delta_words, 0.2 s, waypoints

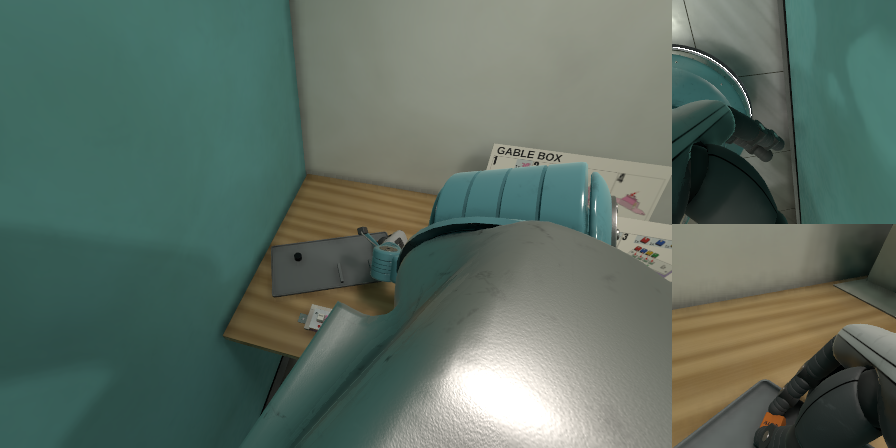R 134 676 538, -32 76 56, 86 0 51, 4, tips 16 32 125, 16 59 126, 6 43 73. L -285 717 -184, -38 24 89, -12 -97 21, 96, tips 15 12 123, 21 -106 124, 4 -106 125. Base. Head -58 48. Camera 695, 0 74 67, 100 0 0

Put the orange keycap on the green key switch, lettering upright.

R up 4 close 4t500509498i501491498m500500497 E501500
